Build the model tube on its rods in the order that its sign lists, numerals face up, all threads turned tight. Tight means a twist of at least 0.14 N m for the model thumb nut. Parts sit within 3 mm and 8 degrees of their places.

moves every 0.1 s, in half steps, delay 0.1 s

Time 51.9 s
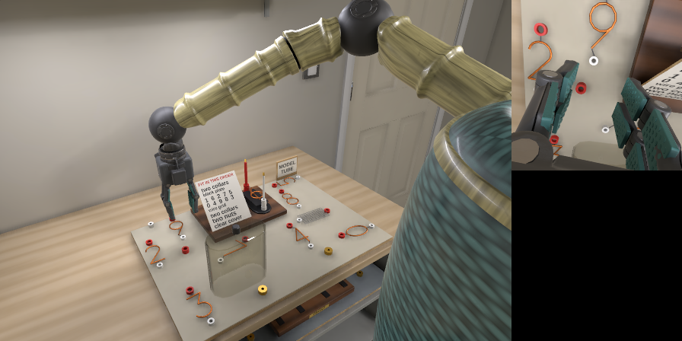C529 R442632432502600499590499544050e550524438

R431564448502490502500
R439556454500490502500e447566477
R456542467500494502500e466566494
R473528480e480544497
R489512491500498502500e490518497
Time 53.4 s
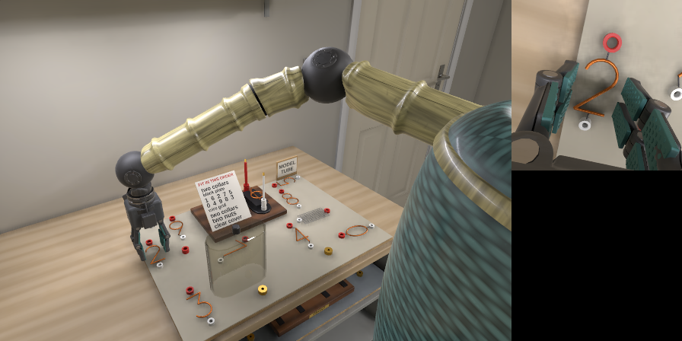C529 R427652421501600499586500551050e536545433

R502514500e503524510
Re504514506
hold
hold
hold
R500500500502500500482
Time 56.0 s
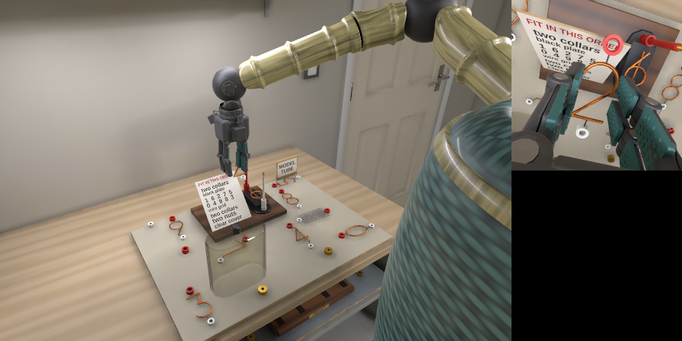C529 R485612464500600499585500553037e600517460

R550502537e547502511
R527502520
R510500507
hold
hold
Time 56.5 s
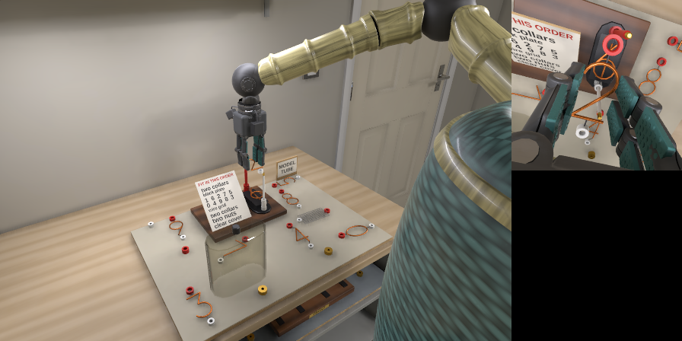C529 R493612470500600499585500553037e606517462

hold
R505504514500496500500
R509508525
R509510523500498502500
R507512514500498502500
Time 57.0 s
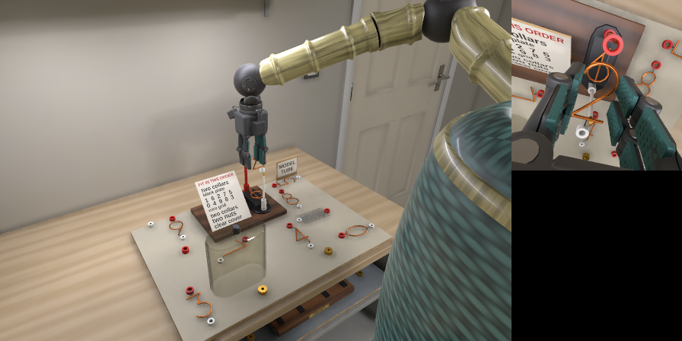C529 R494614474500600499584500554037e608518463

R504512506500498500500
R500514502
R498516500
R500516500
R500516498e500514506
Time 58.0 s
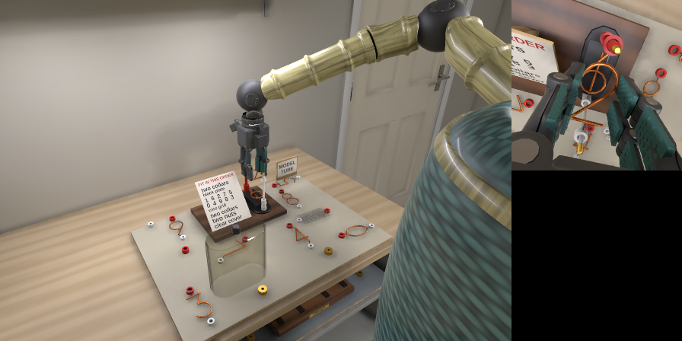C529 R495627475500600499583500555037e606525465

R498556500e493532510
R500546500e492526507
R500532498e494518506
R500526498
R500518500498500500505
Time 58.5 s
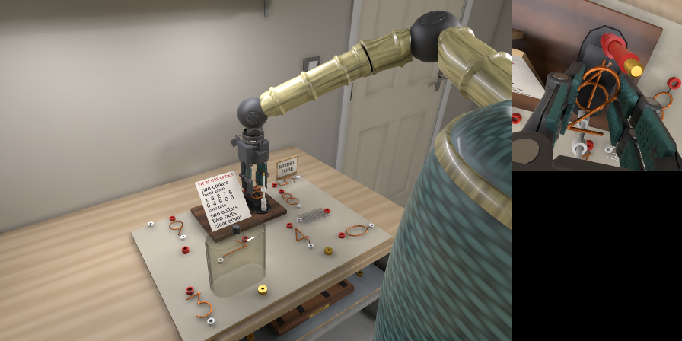C529 R494638475500600500583500555037e604530467

R500510500
hold
hold
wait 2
R500502500500500500511
hold
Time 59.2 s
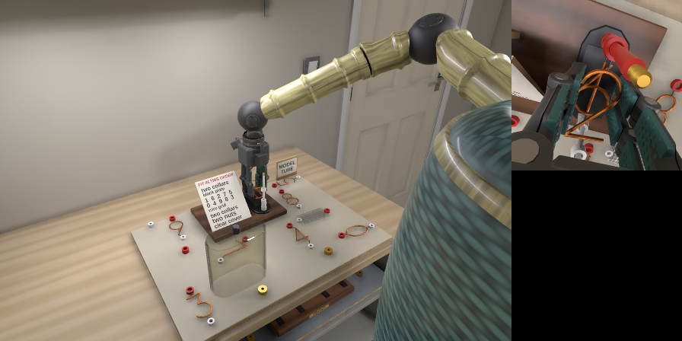C529 R494639475500600499583501555036e604531467

hold
hold
hold
hold
hold
hold
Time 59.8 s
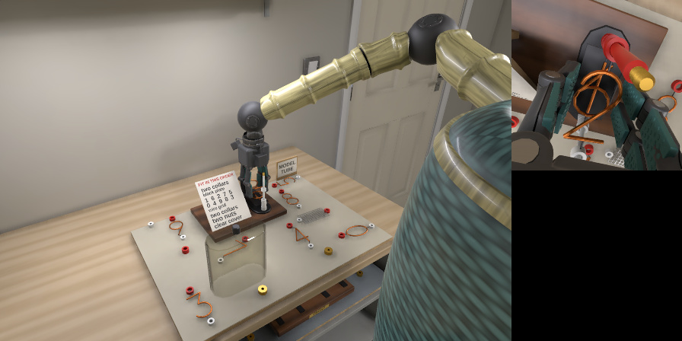C529 R494639475500600499583501555047e604531467

R500490500
R500474500
R500456498
R500442498e510472493
R498428498e515468491
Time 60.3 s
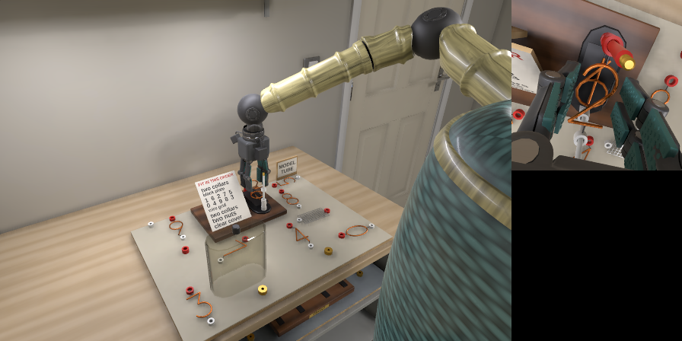C529 R495630475500600499583501555047e605526466

R498418498e515464489
R497422490500490500500e511466489
R495440478500476498500e507476490
R490460463500460498500e500488494
R485474451500444500500e496496498
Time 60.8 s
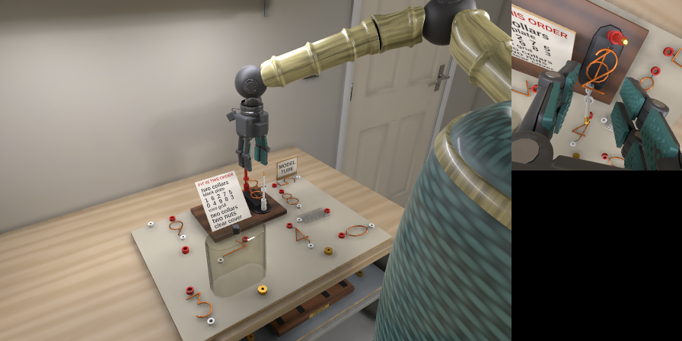C529 R493613470500600500572500569047e608519463

R484484441500432500500e492504502
R482494435500424500500e488512503
R480512433498422500500e482520505
R482534435498426500500e476530507
R482556435500426500500e471542510
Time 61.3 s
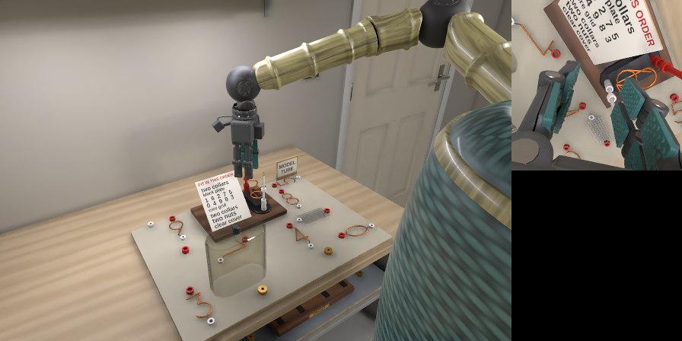C529 R489614453500600499511501599047e604523464

R482574433500424500500e465554512
R482584433500424500500e459556510
R480590433500422500500e457558507
R482584435500426500500e456556503
R484576439500432500500e458552501
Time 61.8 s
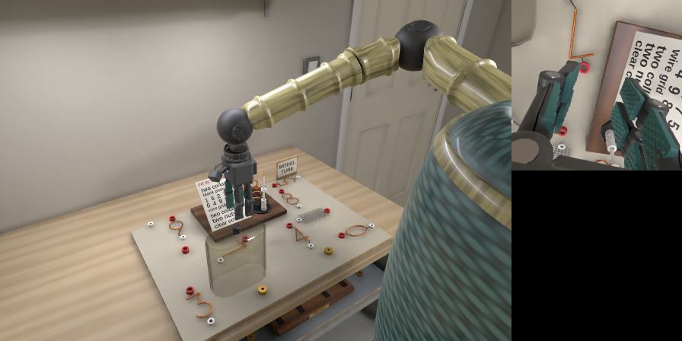C529 R484634436500600500448501585047e595535466

R487562451500446500500e466542500
R492542467500464500500
R495524482500478500500
R498508492
hold
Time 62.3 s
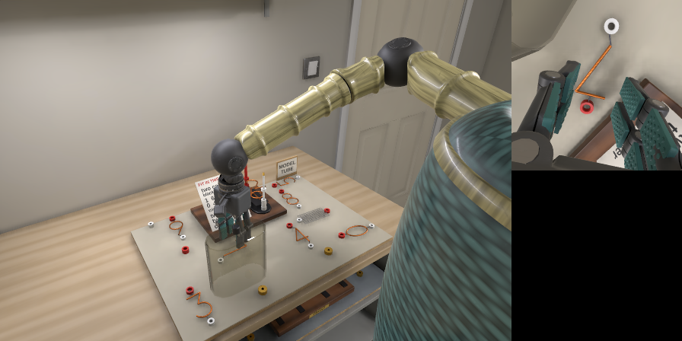C529 R482646426501600500420501560047e586544465

hold
hold
hold
R500512496498498502500
R500524492
R502526494e494520502
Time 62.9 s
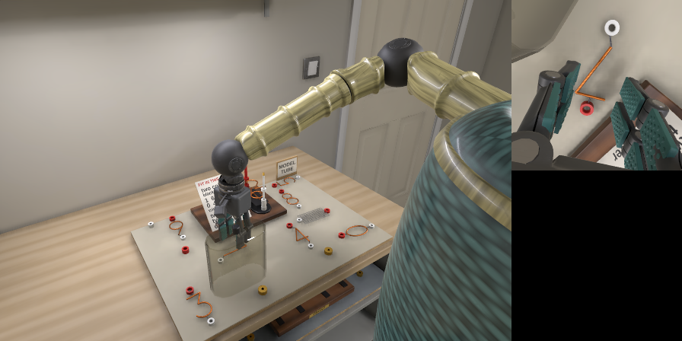C529 R482648426500600499419501559047e586546466

R500522498e496518502
R500518500
R500514500
R500508500
hold
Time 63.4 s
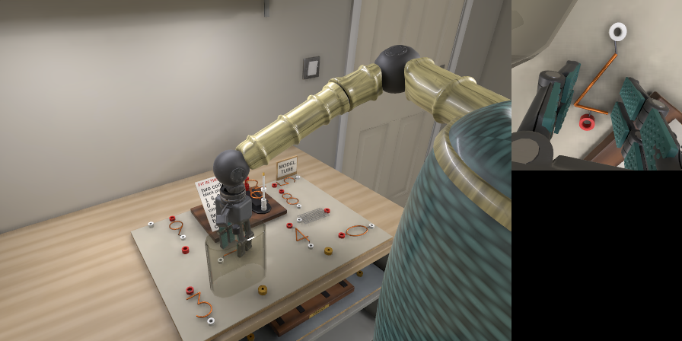C529 R482653426500600499419500559047e586549466

hold
hold
R500498498500500500486
hold
R500500500
hold
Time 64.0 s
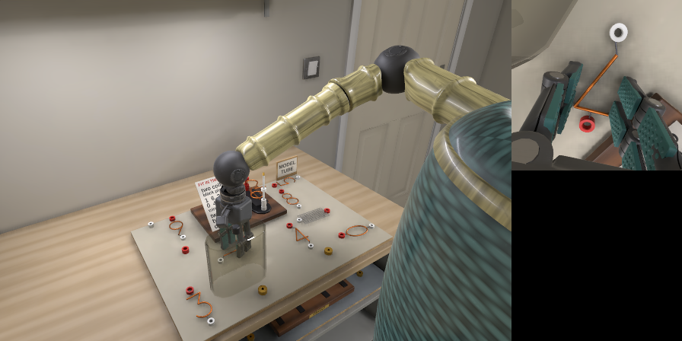C529 R482653425500600499419500559040e586549466

R500490500
R500472502500498500500
R503446512500490500500e518474501
R508422531500476500500e534466504
R511408553500462500500e546466507
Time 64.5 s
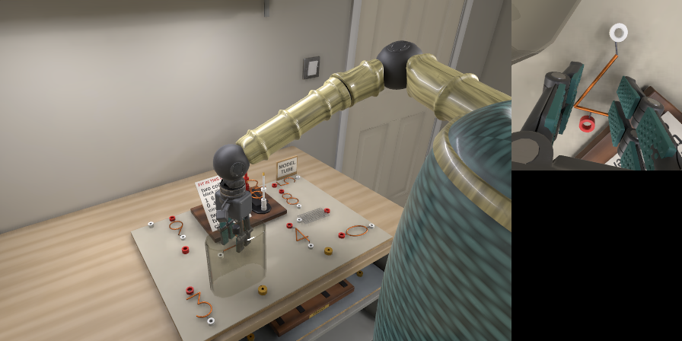C529 R482645427500600499416500554040e590543466

R514406569500450498500e550470507
R515406575500444498500e552474507
R515406575500444500500e548474505
R515410577500442500500e544480505
R517418583502438500500e540486504
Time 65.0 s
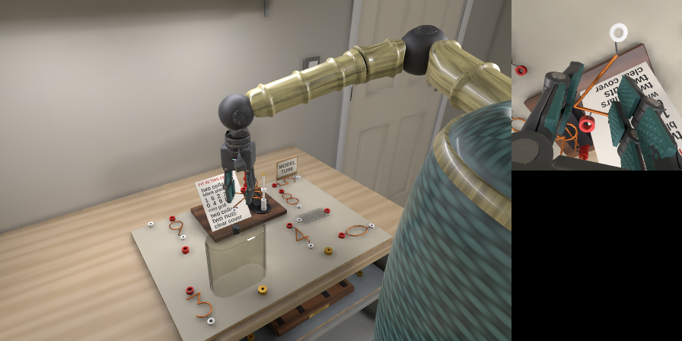C529 R486619447500600499400500508040e603536468

R519446587502434500500e534500506
R518478591502432500500e529518510
R515504581500440500500e521524509
R510518559502456500500e512520507
R506516530502476498500e506516504
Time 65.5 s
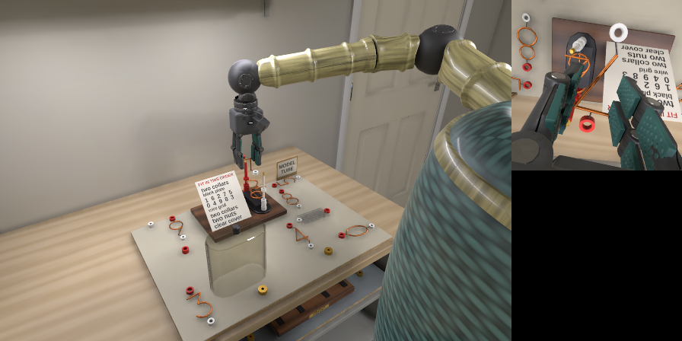C529 R491610470500600499412499453040e611540470

R504508508
R500502500502498500500
hold
hold
R505502510
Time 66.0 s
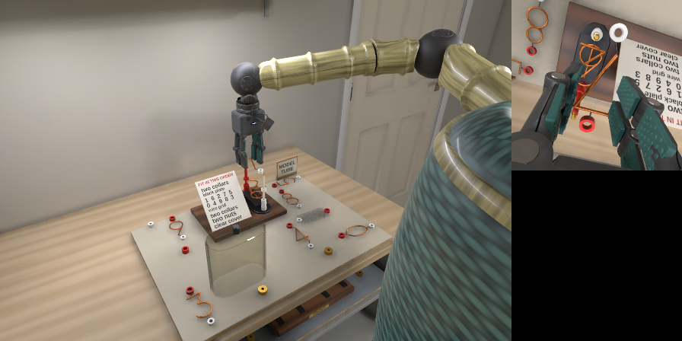C529 R491612472500600500416500446040e611541471

R511508523
R511510523498500500500
R507512514
R504512506
R500514500
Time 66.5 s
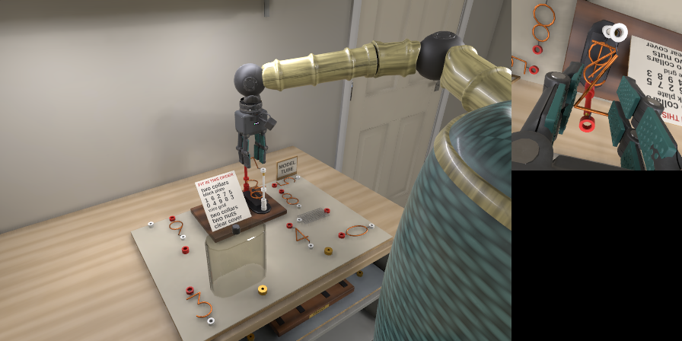C529 R494615476500600499416499446040e613542471

R500514498
R500514500
R500516500e500518504
R500520498e502518504
R500526498
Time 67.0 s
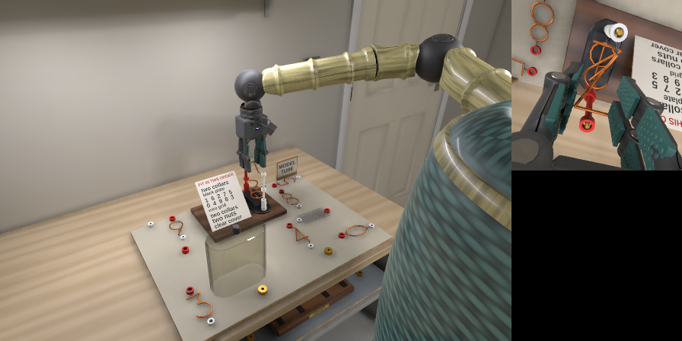C529 R494619476500600499416500446040e613545472

R498530500
R500542500
R500552500e500528504
R500550498e502530504
R500542500e496526504
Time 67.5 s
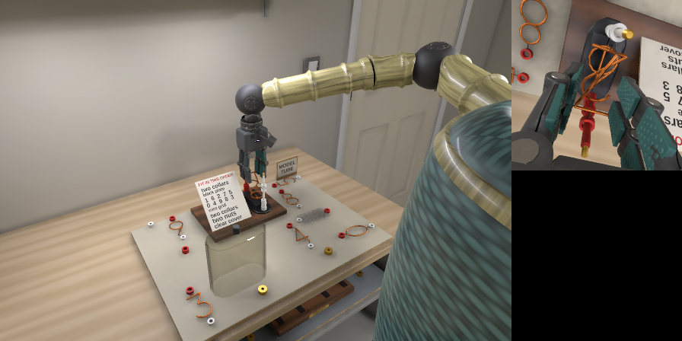C529 R494630476500600499416500446040e612551473

R500530500
R500522498
R500510498
R500502500
hold
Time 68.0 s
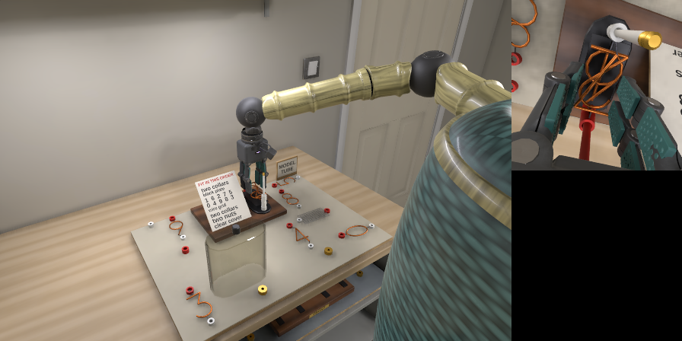C529 R494637476500600499416500446040e611554473

hold
R498500500500500500510
R498500500500500500507
hold
hold
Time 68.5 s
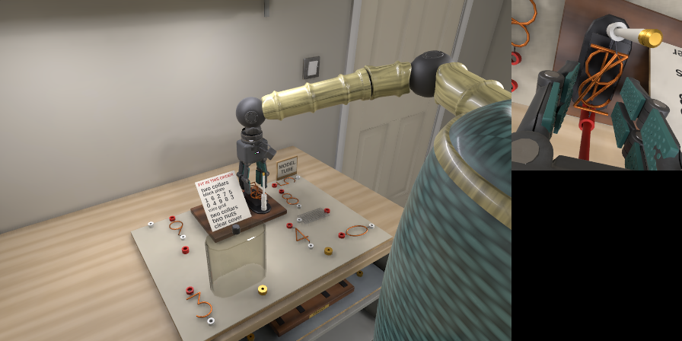C529 R493637476500600499416500446047e611554473

R500488498
R500470498
R500448500e510474497
R500428500e506470496
R502414502500502500500e508462495
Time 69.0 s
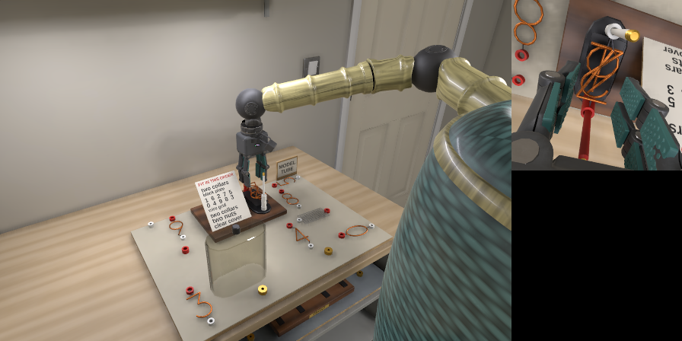C529 R494626476500600499416500446047e612549472

R502408504500508500500e506454492
R507424510500524500500e508460493
R511446525500542500500e510470495
R518474535500558500500e512480497
R523492544500572500500e518482497
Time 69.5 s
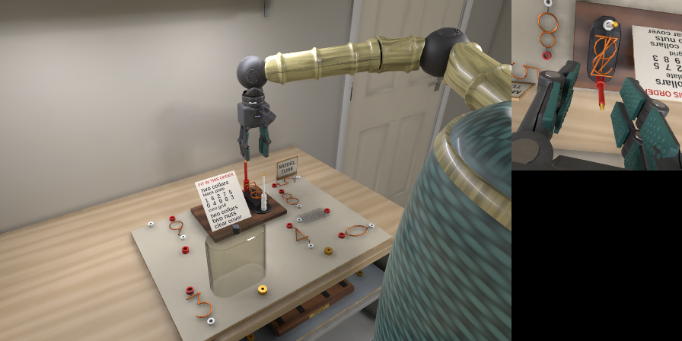C529 R496609481500600500404500474047e615539471

R525502546500580500500e516488499
R523506546500582500500e514492499
R521524543500574500500e512500501
R520550535500562500500e508514504
R518578533500558500500e504530508
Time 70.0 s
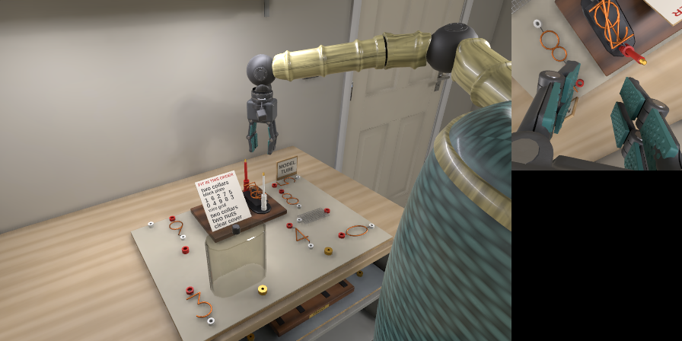C529 R502614493500600499410500543047e619538471

R516602533502558500500e501544510
R516610533502558500500e497548510
R516606529500556500500e498544508
R514586525500546500500e496536506
R509558517502530500500e500528504
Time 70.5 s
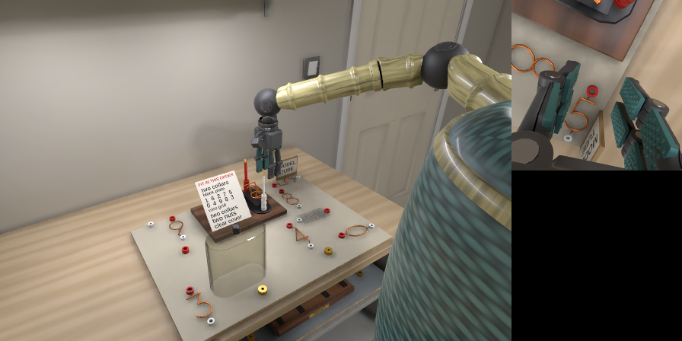C529 R507642502500600499443501582047e618550473

R505534508502518500500
hold
hold
hold
hold
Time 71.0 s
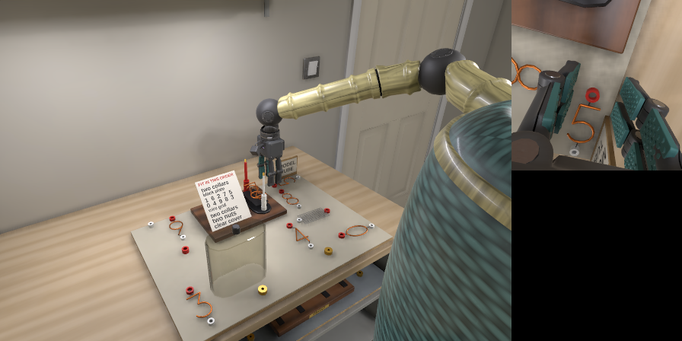C529 R507646503500600500450500586047e618552474

R500500500500500500481
hold
hold
hold
R500502500
R498512500
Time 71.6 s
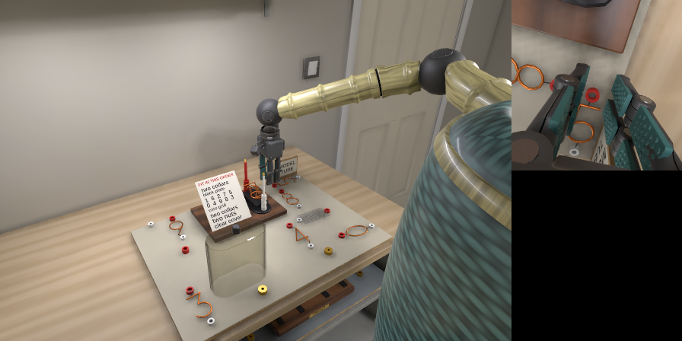C529 R507646503500600500450500586028e618553474

R498524500
R500528500
R500524500
R500518500
R500514500
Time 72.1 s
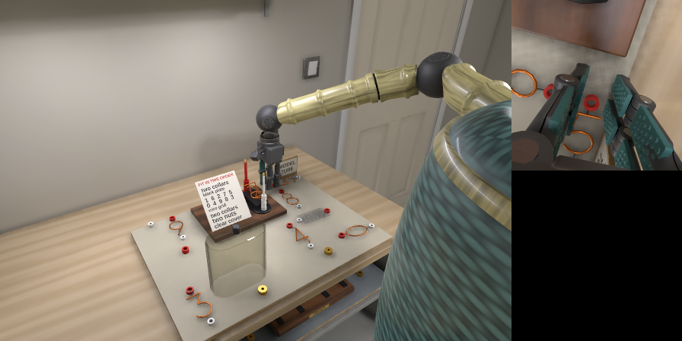C529 R507652503500600500450500586028e617555474

hold
R500500498498500500500
hold
hold
R498500500500500500481
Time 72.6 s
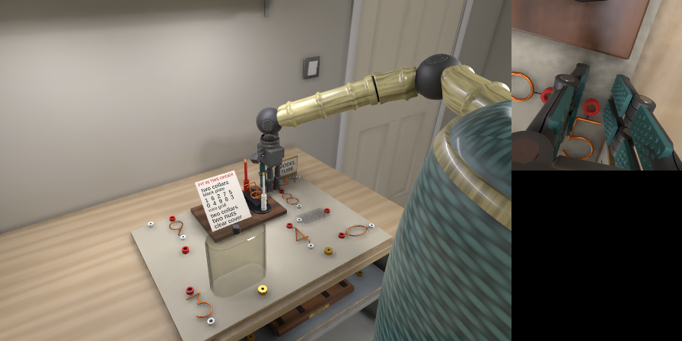C529 R507653503500600499450501586028e617556474

hold
hold
hold
R500496498
R502482498e506496500
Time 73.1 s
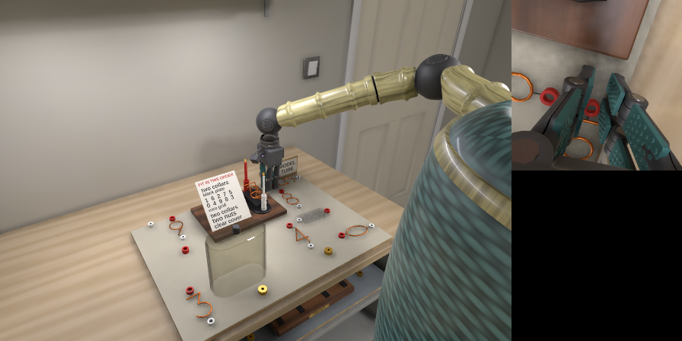C529 R507653503500600499450501586016e617556474

R504464496502500500500e514484499
R505448490502506500500e516470497
R505438486500514500500e514466497
R495444486500530500500
R483452489500548500500
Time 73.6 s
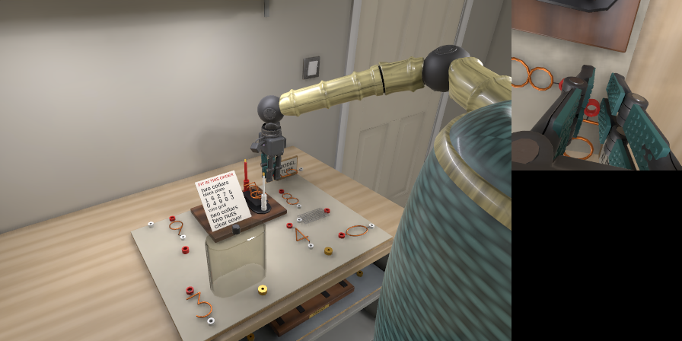C529 R508640501499600500461500592016e620548473

R473454488498562500500e474468492
R469448490500574500500e473466490
R469446490500580498500e469462488
R467444488500580500500e467456486
R465444488500582500500e467454484
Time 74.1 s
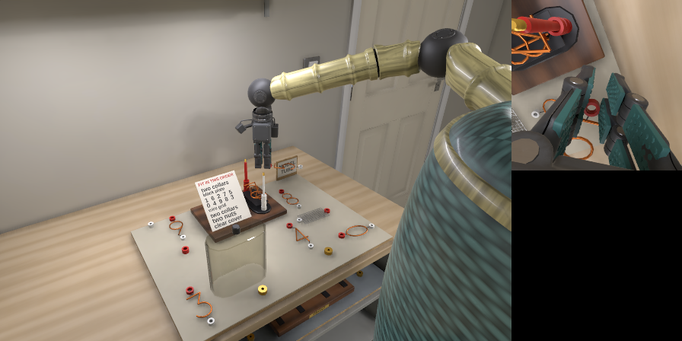C529 R500626498500600500528500596016e613538470

R467446488500580500500e469460484
R469450490500574500500e471462484
R473456490500566500500e473466484
R480466495500550500500e481474487
R488478495498532500500e487484491
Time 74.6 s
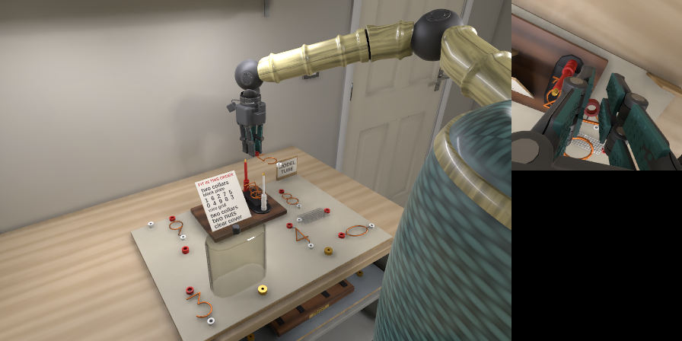C529 R492614495500600499580500560016e605528466

R494488498500516500500e494490496
hold
hold
hold
R487504487
R473506476
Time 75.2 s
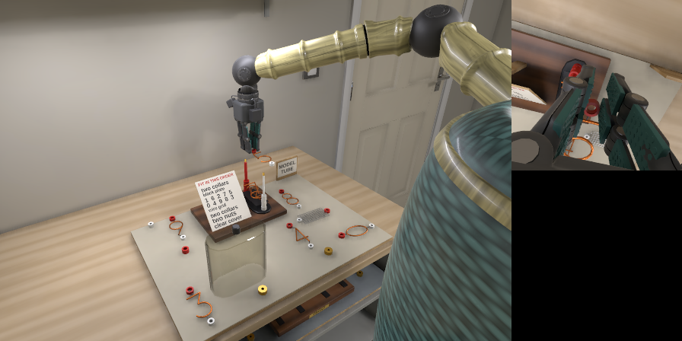C529 R491612495500600499584500554016e603527465

R470506472
R473506476
R487510487498500502500e490514503
R496514496
R500516500
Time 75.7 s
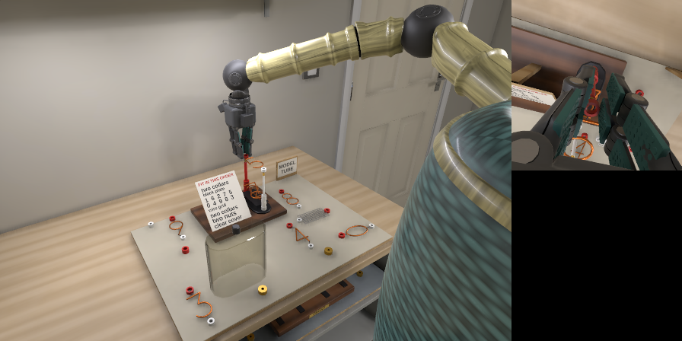C529 R485615489500600499584501554016e599528465

R498514500
R498516498
R500518498
R502522500
R500526500
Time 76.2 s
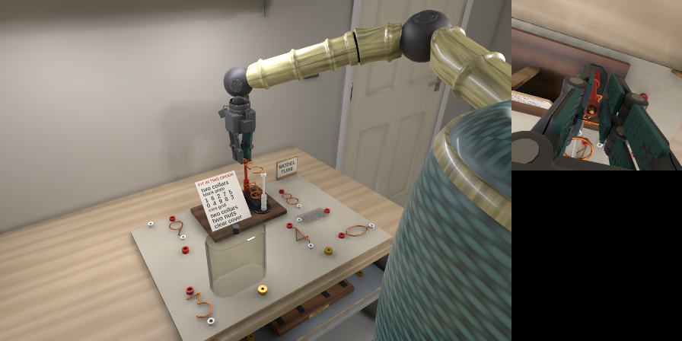C529 R485620489500600499584501554016e598530465

R498536498e496522506
R498544498e496528508
R500548500
R500544500
R500534500
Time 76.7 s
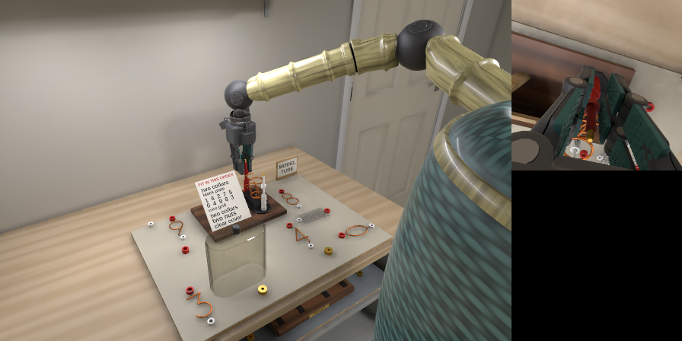C529 R485631489500600498584501554016e597536467

R500522500
hold
R500502498
hold
hold
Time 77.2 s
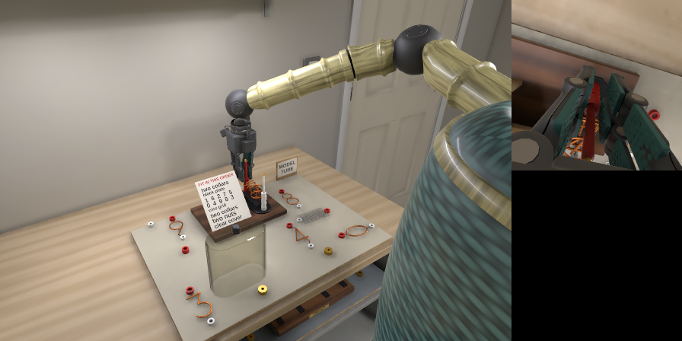C529 R485635489500600499584501554016e596537467

R500500500500500500517
hold
hold
hold
R500496500
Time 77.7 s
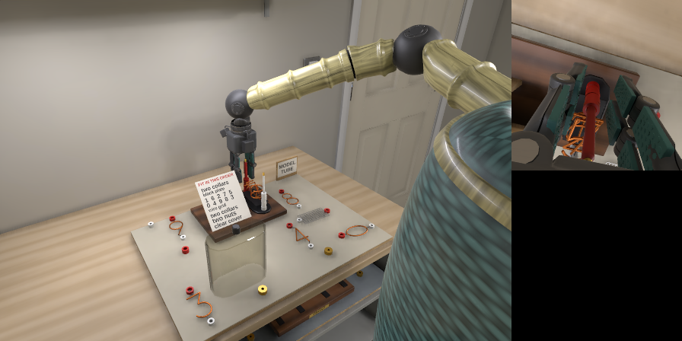C529 R485635489500600499584501554034e596537467

R500480500e506496500
R500460498e506486498
R500434498e506466492
R500416498e507454488
R502406498500498498500e515454487
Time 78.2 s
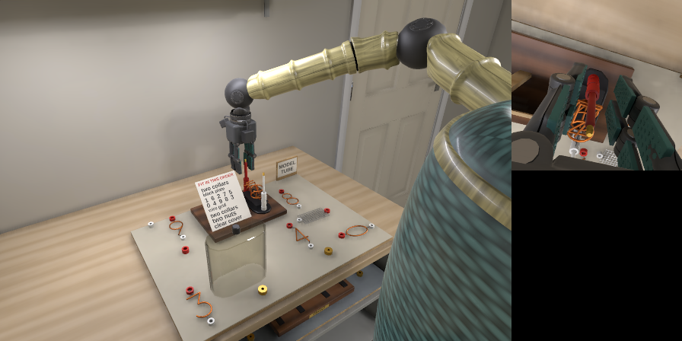C529 R485622489500600499584501554034e598531465

R510412495500494498500e519458489
R533432482500484500500e544460495
R558458467500474500500e566470502
R581490455500462500500e584484507
R595518448500454500500e598496510
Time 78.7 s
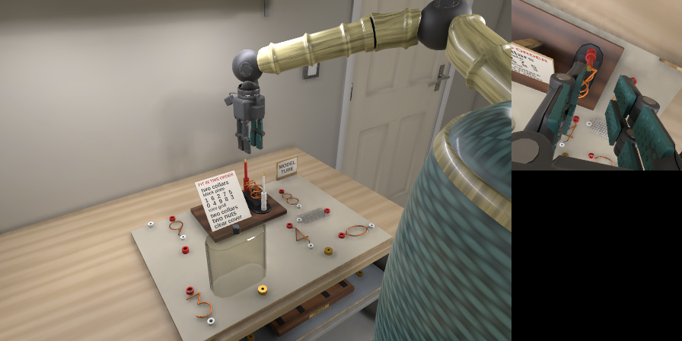C529 R497607483500600500572500569034e612521465

R599542446500454498500e597508512
R598552446498454498500e592514510
R598556444498454498500e590522508
R598558444498454498500e590526506
R596556446498454500500e586528503
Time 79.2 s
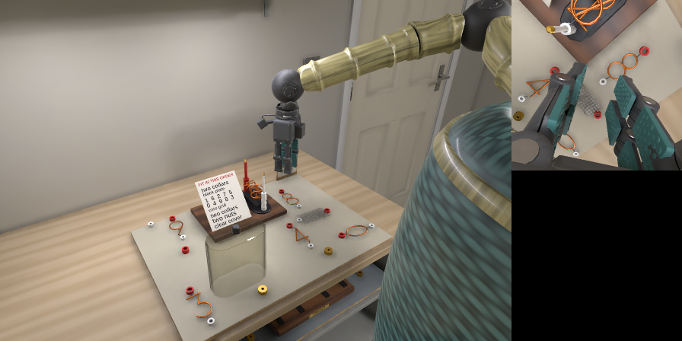C529 R524620468500600500536500593034e638525467

R598558446498454500500e586528499
R596556446498454498500e582530497
R596554446500454498500e581530493
R596556446500454500500e581528489
R593554448498456500500e579530487
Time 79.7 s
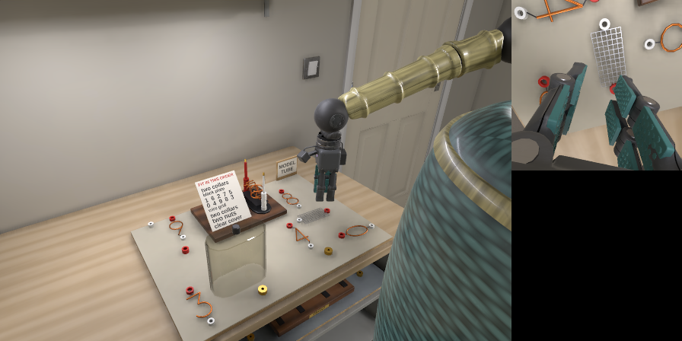C529 R550635453499600501492499600034e662533465

R589550449498458498500e573532486
R579546455500462498500e565526484
R558534466500472498500e549520487
R537520478498482498500
R517510489
